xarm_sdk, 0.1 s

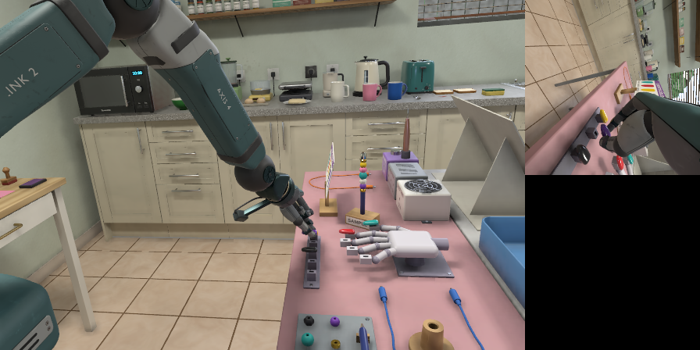R 585 -376 54, 2 -52 -86, 100 -2 3, 4, tips 15 32 124, 16 58 125, 7 45 63. Base. Camera -184 -402 452, 93 16 -32, 14 -99 -7
arm.set_servo_cartesian([585.1, -375.8, 54.4, 177.9, 31.1, 88.0])
arm.set_gripper_position(38)
arm.move_thumb(15.3, 32.2, 124.2)
arm.move_index(15.8, 57.9, 125.3)
arm.move_middle(6.7, 45.0, 62.6)
base.move(0.0, 0.0, 0.0)

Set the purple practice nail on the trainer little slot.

arm.set_servo_cartesian([585.2, -375.9, 73.6, 178.0, 31.1, 87.9])
arm.set_gripper_position(0)
arm.move_thumb(16.1, 41.4, 121.9)
arm.move_index(17.8, 47.9, 121.5)
arm.move_middle(6.6, 44.7, 63.1)
base.move(-0.2, 0.0, 0.0)
